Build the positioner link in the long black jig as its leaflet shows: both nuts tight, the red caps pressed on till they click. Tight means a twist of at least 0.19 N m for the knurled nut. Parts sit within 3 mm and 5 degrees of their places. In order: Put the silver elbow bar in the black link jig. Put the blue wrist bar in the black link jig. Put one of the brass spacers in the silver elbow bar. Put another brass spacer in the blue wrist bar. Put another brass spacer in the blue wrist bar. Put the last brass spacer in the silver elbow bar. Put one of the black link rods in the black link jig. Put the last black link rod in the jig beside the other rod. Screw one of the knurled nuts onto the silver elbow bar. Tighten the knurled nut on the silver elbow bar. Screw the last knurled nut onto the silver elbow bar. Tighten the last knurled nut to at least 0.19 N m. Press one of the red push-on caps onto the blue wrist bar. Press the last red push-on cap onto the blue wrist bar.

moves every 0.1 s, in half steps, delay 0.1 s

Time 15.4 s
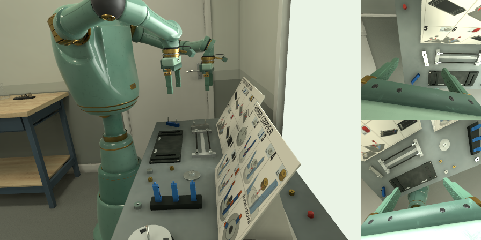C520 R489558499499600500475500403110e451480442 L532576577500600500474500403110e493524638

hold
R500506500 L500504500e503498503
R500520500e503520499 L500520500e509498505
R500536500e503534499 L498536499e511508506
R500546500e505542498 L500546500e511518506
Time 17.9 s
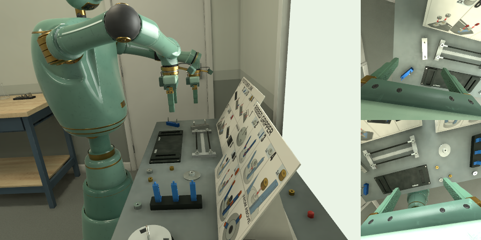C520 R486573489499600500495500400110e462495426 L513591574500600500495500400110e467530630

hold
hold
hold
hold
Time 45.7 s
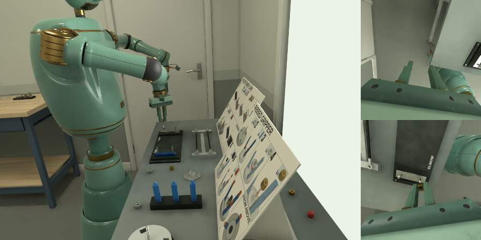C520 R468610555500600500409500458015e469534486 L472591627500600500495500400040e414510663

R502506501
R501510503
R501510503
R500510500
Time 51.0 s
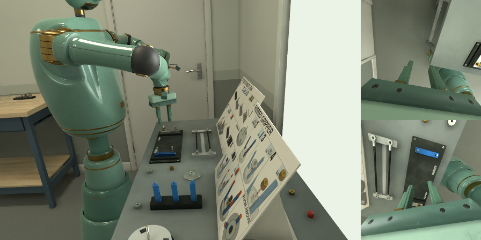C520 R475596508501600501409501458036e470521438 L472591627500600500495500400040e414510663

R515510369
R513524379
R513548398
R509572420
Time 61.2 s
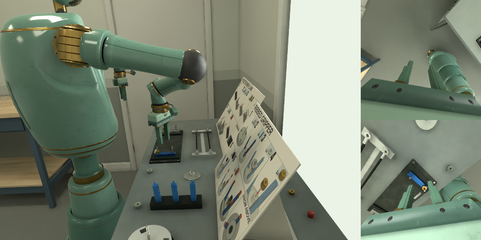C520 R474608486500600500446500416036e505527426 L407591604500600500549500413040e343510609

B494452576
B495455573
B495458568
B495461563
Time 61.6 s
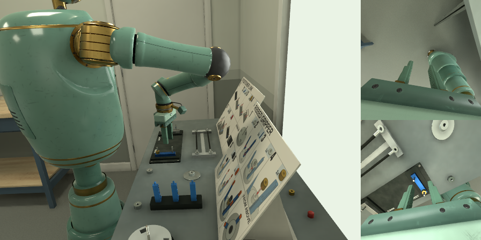C520 R479608485500600500466500406036e522527435 L387590585500600500568500426040e322510574

B495465556
B495470549
B496475541
B497480532
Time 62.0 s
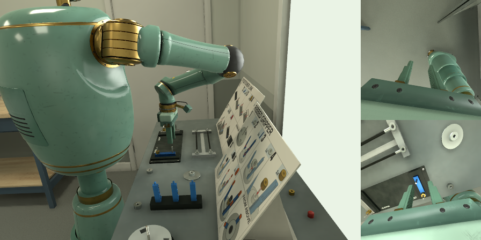C520 R482608486500600500482500402036e534527443 L375590569500600500579500439040e312510546

B498486523
B499492513
hold
hold
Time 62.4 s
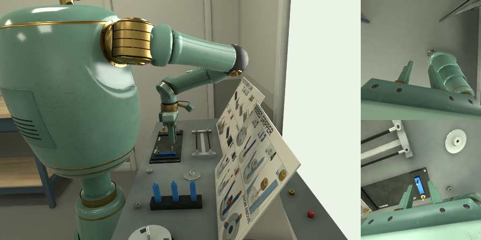C520 R483608486500600500488500401036e538527448 L371590563500600500583500443040e310510533

R509492493500502500500
R526482482499506502500
R548466464501510503500
R565454452501514503500
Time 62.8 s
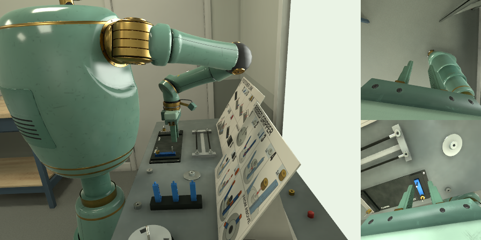C520 R487605484499600500485500401036e540525444 L371591563500600500582500443040e310510533

R577446443500516504500
R583440437500518504500
R586438436500518504500
R588438435500518504500
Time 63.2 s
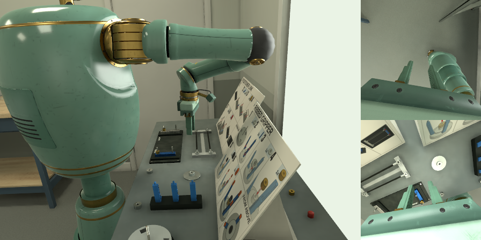C520 R504593471496600502473501404036e548515419 L371591563500600500582500443040e310510533

R588438435500520504500
R588438435499520504500
R588438435499518504500
R588438435500518504500
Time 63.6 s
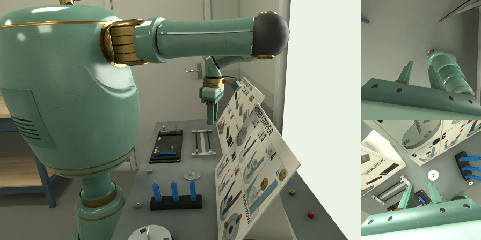C520 R523579457493600504459500409036e544509389 L371591563500600500582500443040e310510533

R588438435500520504500
R588438435500520504500
R588438437500518504500
R591440440500518504500
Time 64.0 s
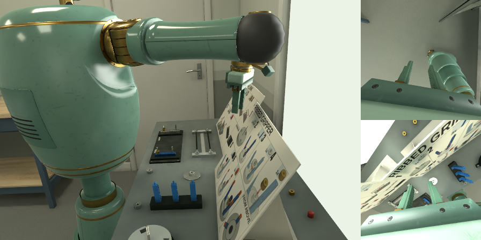C520 R542565443490599507446500416036e534509370 L371591563500600500582500443040e310510533

R596448448501520503500e488502487
R601460459501520503500e501500503
R602476472501518503500e514496520
R596490485501516503500e524492533
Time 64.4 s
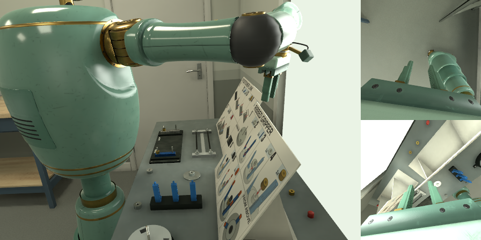C520 R563555433488599511435500424036e531509366 L371590563500600500582500443040e310510533

R573496493499510502500
R548498499500506500500
R522500500
R506500500
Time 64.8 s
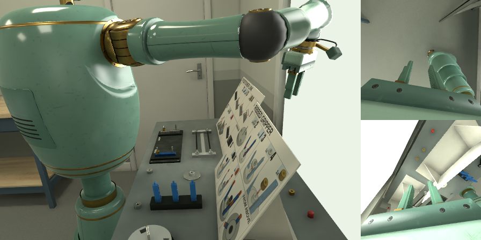C520 R577554431487598512429499429036e535507371 L371591563500600500582500443040e310510533

hold
hold
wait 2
R501500492500498500500
R504502484500494500500
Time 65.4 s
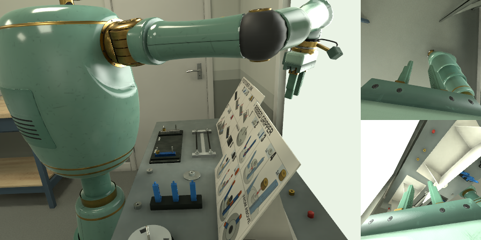C520 R577554432487598512430500429036e535507372 L371591563500600500582500443040e310510533

R505504474500490500500
R506506466500486500500
R508508462500484500500
R507514464500484500500
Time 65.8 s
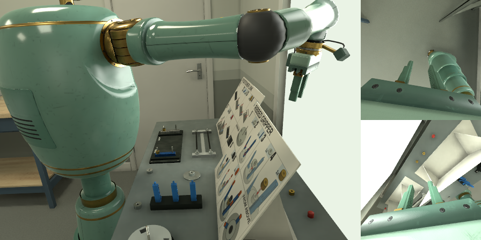C520 R579555426487598511435500424036e534508370 L371591563500600500582500443040e310510533

R505528476498488499500
R504544491498492499500
R503558503
R502568511
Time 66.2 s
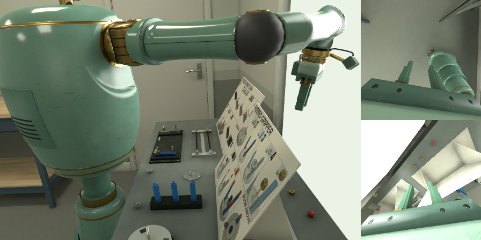C520 R580562421486598510442500418036e533508368 L371591563500600500582500443040e310510533

R501570515
R501572515
R501572515
R501570515
